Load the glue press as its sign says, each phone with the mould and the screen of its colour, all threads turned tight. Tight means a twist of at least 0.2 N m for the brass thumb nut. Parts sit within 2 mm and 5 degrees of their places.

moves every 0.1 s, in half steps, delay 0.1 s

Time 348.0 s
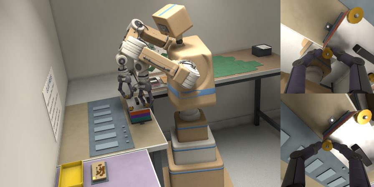C523 R461678670500600500583500444023t500480646i500520646e487586715 L491679632500600500430500571022t500520646i500481646e488583584

R504476502t500494500i500505500 L504498502500504500500
R504468502500500500500 L502498502500504500500
R502464502 L502498500500504500500
R500470500
R502478500 Lt500501500
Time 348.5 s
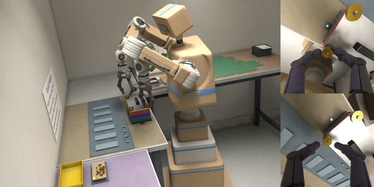C523 R461671670500600500583500444034t500474646i500525646e490582716 L492679632500600500433500574027t500522646i500478646e487583584

hold
R502494502
Li500499500
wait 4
R504500500
hold
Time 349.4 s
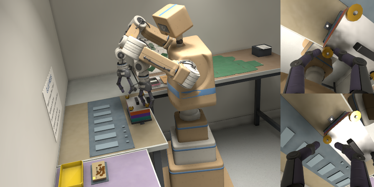C523 R461670670500600500583500444034t500474646i500525646e490581716 L492679632500600500432500574029t500523646i500477646e487583584

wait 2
L502498502t500498500i500502500
L502498504t500495500i500504500
hold
Lt500495500i500504500
Lt500495498i500506498
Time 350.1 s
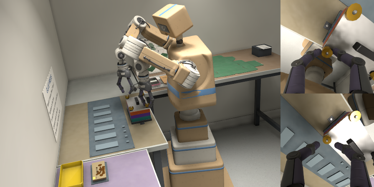C523 R462670670500600500583500444034t500474646i500525646e490581716 L492679633500600500432500574023t500520646i500480647e487583584

L502498500t500485494i500522491
Lt500476488i500534482
Lt500473486i500537479
Li500537479
hold
L502496500500506500500t500476489i500534482
L502496500500510500500t500475488i500536481
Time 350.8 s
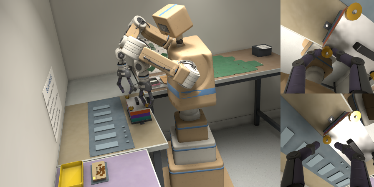C523 R462670670500600500583500444034t500474646i500525646e490581716 L492679633500600500433500574019t500517645i500482646e487583584

L502496500500510500500t500474487i500537479
L502496500500510500500
L502496500500508502500
L502496500500506502500
hold
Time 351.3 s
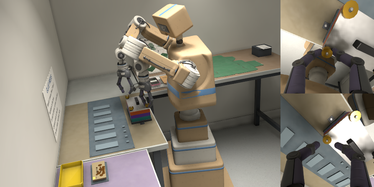C523 R462670670500600500583500444034t500474646i500525646e490581716 L492679633500600500440500580018t500517645i500482646e487583584

hold
L502496500500508500500
L502496500500514500500
L502496500500514500500
L502496502500510500500
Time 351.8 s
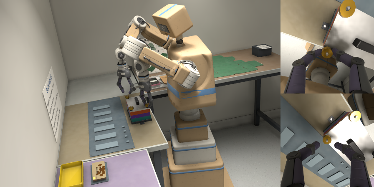C523 R462670670500600500583500444034t500474646i500525646e490581716 L491679632500600500446500584018t500517645i500483645e487583584

L502496502500506500500
hold
hold
L502496500500508500500
L502496500500516500500
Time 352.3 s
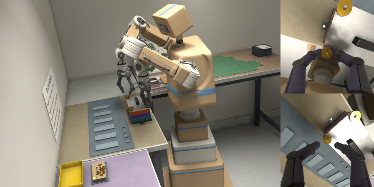C523 R462670670500600500583500444034t500474646i500525646e490581716 L491679633500600500449500586017t500517645i500483645e487583584

L502496502500516500500
L504496502500510500500
hold
hold
L502496500500510500500
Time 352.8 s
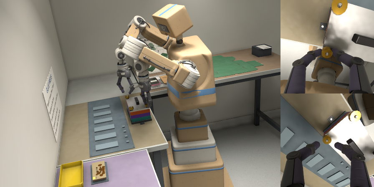C523 R462670670500600500583500444034t500474646i500525646e490581716 L492679633500600500457500590017t500517645i500483645e487583584

L502496500500516500500
L502496500500516502500
L502496500500510502500
L502496500500506500500
hold
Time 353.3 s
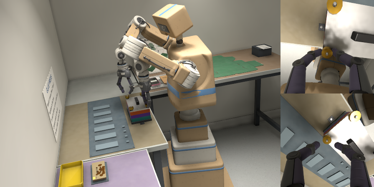C523 R462670670500600500583500444034t500474646i500525646e490581716 L491679633500600500466500594017t500517645i500483645e487583584

hold
L504496502500510500500
L504496502500516500500
L502496500500516500500
L502496500500512502500
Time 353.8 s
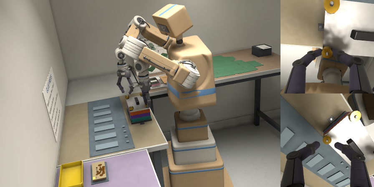C523 R462670670500600500583500444034t500474646i500525646e490581716 L492679633500600500472500596017t500517645i500483645e487583584

hold
hold
L502498500500510500500
L502498500500516500500
L502496500500514500500
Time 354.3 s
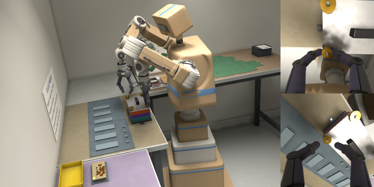C523 R462670670500600500583500444034t500474646i500525646e490581716 L491679633500600500478500597017t500517645i500483645e487583584

L502496502500510500500
L504498502500508500500
Le504496502
hold
hold
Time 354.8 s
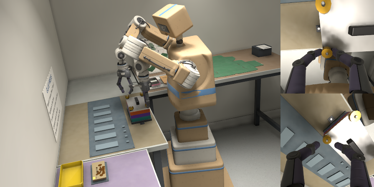C523 R462670670500600500583500444034t500474646i500525646e490582716 L491679633500600500484500599017t500517645i500483645e488583584

R516490505500484500500 L502496500500502500500t500481491i500529486
R534484508500466500500e517478511 L502496500500500500500t500493498i500511497
R553486509500450500500 L502494502t500501500i500499500
R565492513500438500500 L502488502500498500500t500503500i500497500
R569496514500434500500 L498466500500496500500t500503500i500496500
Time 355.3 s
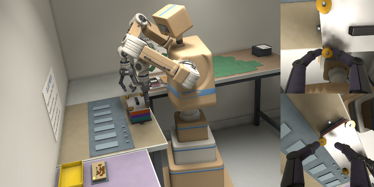C523 R468668671500600500593500462034t500474646i500525646e493578718 L492678633500600500484500599020t500518646i500481646e488582584

R565500513500438498500 L488444497500488500500
R555504511500446498500 L458446492500462500500t500502500i500499500
R540508508500460500500 L427462486500434500500t500502500i500499500
R524510505500474500500 L421480484500418500500t500503500i500499500
R516512503500486498500 L431494486498416500500i500498500
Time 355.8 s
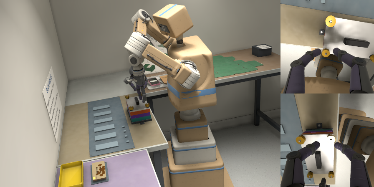C523 R483669674499600500599501515034t500474646i500525646e497574723 L481668631501600501451500587028t500522646i500478646e491580578

R510508501500494498500 L449502491498426502500e488512507
L464506494498442502500e490510507
L478512495500462502500
L490516499500480502500
L496510500500490502500
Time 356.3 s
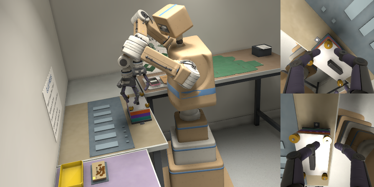C523 R484671674500600500598500520034t500474646i500525646e496574723 L469670628500600500414500550031t500524646i500476646e488583579

hold
hold
hold
R502516502e495506490 L502510500
R502534502 L502524500
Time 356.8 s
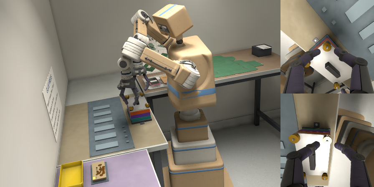C523 R484671674500600500598500519034t500474646i500525646e496574723 L469671628500600500412499548031t500524646i500476646e488584579

R500536502 L504530500
R500526502500500502500 L504526502500502500500
R502514502 L504518502
L504512500
L502506500
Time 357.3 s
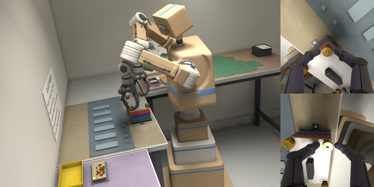C523 R484679674500600500598500520034t500474646i500525646e493577721 L469678628500600500413500549031t500524646i500476646e485588580

hold
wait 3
R504498500t500503500i500497500 Lt500497500i500503500
Rt500505500i500495500 Lt500496500i500504500
Lt500496500i500504500
Rt500505500i500495500 Lt500496500i500504500
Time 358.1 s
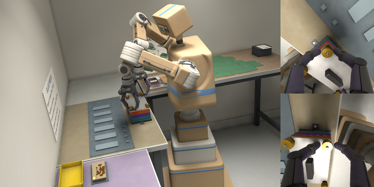C523 R484679674500600500598500520029t500477646i500523646e493577721 L469679628500600500413500549027t500522646i500478646e485588580

Rt500505500i500495500 Lt500496500i500504500
Rt500499500i500495500 Lt500496500i500504500
Rt500505498i500492497 Lt500496499i500506498
R502498500t500516494i500477490 Lt500486494i500521491
Rt500526488i500465481 Lt500476488i500534481
R502496500500502500500t500527486i500463478 Lt500474486i500537478
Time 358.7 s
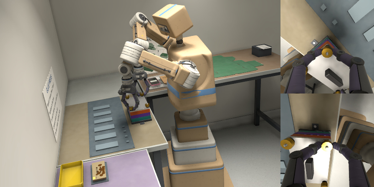C523 R484679674500600500598500520020t500481646i500518646e493577721 L469679628500600500413500549018t500518646i500482646e485588580

R502496500500514500500t500527486i500462478 L502496500498512500500t500474487i500537479
R504496500500524500500 L504496500498524500500
R504496500500528500500t500526487 L504496500500528500500
R504496500500524500500 L504496500500526500500
R502496500500520500500 L504496500500522500500
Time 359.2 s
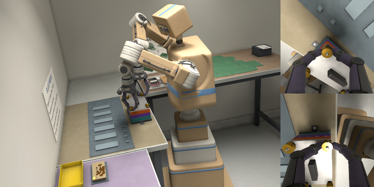C523 R484679674500600500600500503018t500482645i500517646e492578721 L469679628500600500421500561017t500517645i500483645e485588580

R502496500500516500500 L504496500500516500500
L504496500500510500500
hold
hold
hold
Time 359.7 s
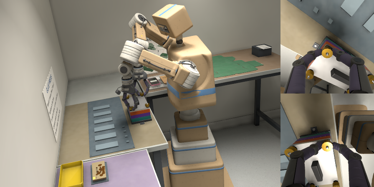C523 R484679674500600500600500495018t500483645i500517646e492579721 L469679628500600500426500567018t500517645i500483646e485587580

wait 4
R502496500500512500500
R502496500500522500500
R504496500500524500500
R504496500500522502500
R502496500500516502500
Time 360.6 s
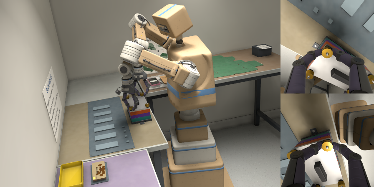C523 R484679674500600500598500479017t500483645i500517646e491579721 L469679628500600499426500567018t500517645i500483646e485587580

R502496500500510500500
hold
hold
R502496500500510500500
R502496500500518500500
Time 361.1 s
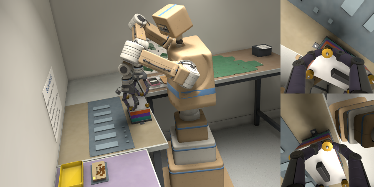C523 R484679674500600500597500475017t500483645i500517646e491579721 L469679628500600500426500567018t500517645i500483646e485587580

R502496502500516500500
R502496502500510502500e502496500
R502496500500506502500
R502496500500504500500
hold
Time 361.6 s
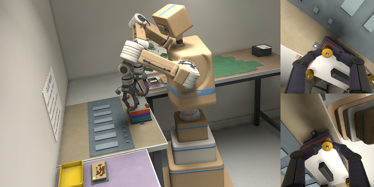C523 R484679674500600501594500466017t500483645i500517646e491579721 L469679628500600500426500567018t500517645i500483646e485587580

hold
Rt500514495i500480492 Lt500486494i500520492
Rt500499500i500499500 Lt500501500i500501500
R502494500t500498500i500502500 L502494500t500502500i500498500
R502488502500500500500t500496500i500504500 L502488500500502500500t500503500i500496500
R502468506t500495500i500506500 L502470496t500504500i500495500
R501446514t500494500i500506500 L501448490t500505500i500495500
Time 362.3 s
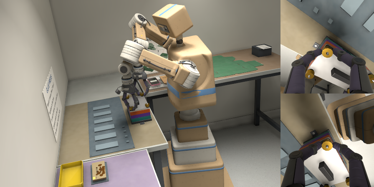C523 R484678674500600500594500466023t500480646i500520646e492579722 L469678628500600499427500568024t500521646i500480646e485587580

R498430530t500497500i500504500 L497430472
R494426546 L494424454e540460462
R495436552500502500500 L493434446
R495454550 L495452450
R494468540 L496468462
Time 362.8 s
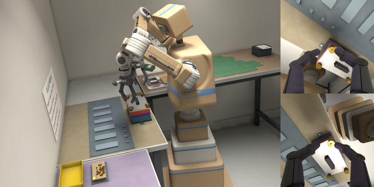C523 R483662682500600500594500465033t500475646i500525647e499571734 L468662620500600500427500568034t500526646i500475646e494578572

R495478528e519490519 L497478472
R501488514 L499490486500502500500
hold
hold
hold
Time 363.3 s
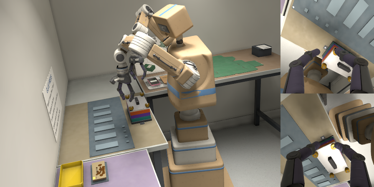C523 R482657689500600500594500465033t500475646i500525647e504569739 L467658613500600500428500569034t500526646i500475646e497577568

hold
hold
R502500502
hold
hold
R502498500
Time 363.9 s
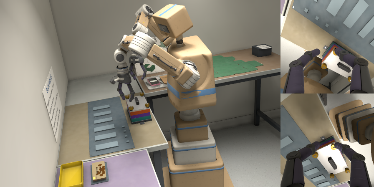C523 R482657689500600500594500465033t500475646i500525647e503569739 L467658613500600500428500569034t500526646i500475646e497577568

L502496500
hold
hold
hold
hold
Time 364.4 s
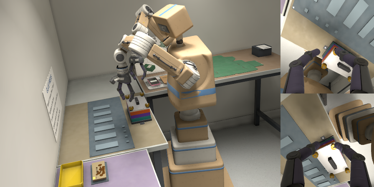C523 R482657689500600500594500465033t500475646i500525647e503569739 L467657613500600500428500569034t500526646i500475646e497577568

hold
hold
hold
hold
hold
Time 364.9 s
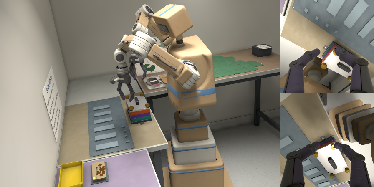C523 R482657689500600500594500465033t500475646i500525647e503569739 L466657613500600500428500569034t500526646i500475646e497577568

done
